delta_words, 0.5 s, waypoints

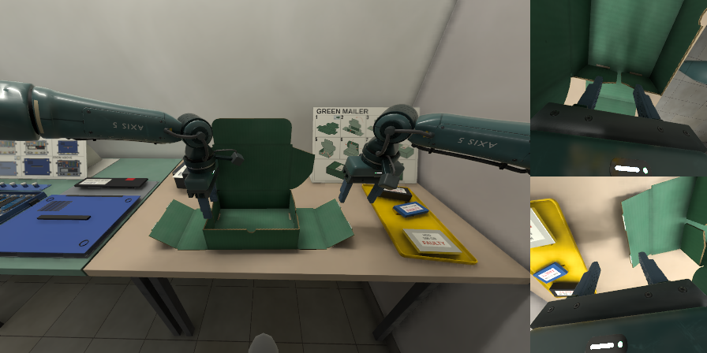R 247 302 372, -1 99 15, -100 -1 0, 68. L -148 324 365, 0 100 2, 0 2 -100, 55. Base. Camera 408, 0 53 85, 100 0 0

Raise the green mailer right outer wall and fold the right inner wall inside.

R right 24 down 79 away 1 tipaway 1 L left 1 down 10 away 1 tipnear 1 open 2 B500500500
